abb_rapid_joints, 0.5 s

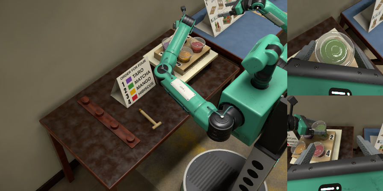R joints 15 81 20 125 -98 69 21, 527 -427 416, 82 22 -53, 26 -97 0, 110. L joints 87 -8 -75 65 -120 62 28, 701 -276 281, 49 -51 -71, -73 -69 0, 100. Torso joints 609. Base. Camera -230 1053 1526, 44 -46 -77, -72 -69 0
T_ROB_R: MoveAbsJ [15.4,81.0,19.8,125.1,-97.5,69.5,21.1], vmax, fine, tool0;
T_ROB_R: g_MoveTo 110.0;
T_ROB_L: MoveAbsJ [87.0,-8.5,-75.2,64.6,-119.6,61.6,28.1], vmax, fine, tool0;
T_ROB_L: g_MoveTo 99.9;
Set_torso [609.2];
Set_base [0.0,0.0,0.0];

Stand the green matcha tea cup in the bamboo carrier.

T_ROB_R: MoveAbsJ [15.4,80.9,19.8,125.1,-97.5,69.6,21.0], vmax, fine, tool0;
T_ROB_L: MoveAbsJ [83.7,-7.9,-77.4,65.5,-122.4,58.8,29.5], vmax, fine, tool0;
T_ROB_L: g_MoveTo 92.0;
